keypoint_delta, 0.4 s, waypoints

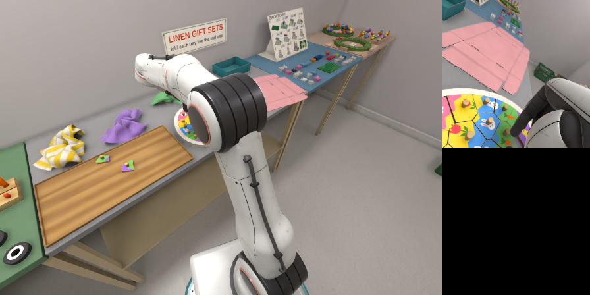R -90 508 643, 6 100 3, 92 -7 38, 7, tips 21 46 176, 22 87 178, 9 61 104, -14 58 92, -30 56 84. Base. Camera 583, 0 74 68, 100 0 0

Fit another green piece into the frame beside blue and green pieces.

R373500438500501498495501507t500500500i500500500m500501501r500500501l501499501
